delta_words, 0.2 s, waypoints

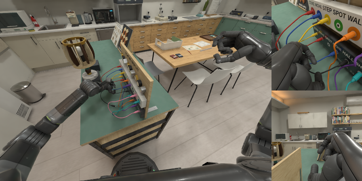R 291 153 346, -82 48 31, -7 -62 78, 15, tips 17 26 107, 17 68 108, 6 44 74, -10 40 66, -22 39 60. L -152 490 460, 46 88 15, 16 8 -98, 10, tips 17 -29 106, 18 -65 107, 6 -44 74, -10 -40 66, -22 -39 60. Base. Head -6 47. Camera 605, 0 73 68, 100 0 0

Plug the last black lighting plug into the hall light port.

R right 1 tipaway 0 open 1t499500500i500501500m500500500r500500500l500500500 L left 30 up 20 near 30 tipnear 2 cw 7 tipright 1 open 1t500500500i500500500m500500500r500499500l500500500 B500500500
